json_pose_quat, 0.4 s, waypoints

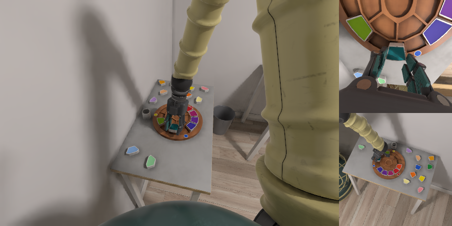R 559 -184 63, -19 18 -97, -71 -71 0, 48. Base. Camera 127 -25 608, 68 -22 -70, -30 -95 0
{"arm": {"position": [0.559, -0.184, 0.063], "rotation": [0.049, -0.916, 0.379, 0.122], "gripper": 0.048}, "base": [0.000, 0.000, 0.000]}

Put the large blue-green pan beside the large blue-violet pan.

{"arm": {"position": [0.560, -0.184, 0.044], "gripper": 0.041}}
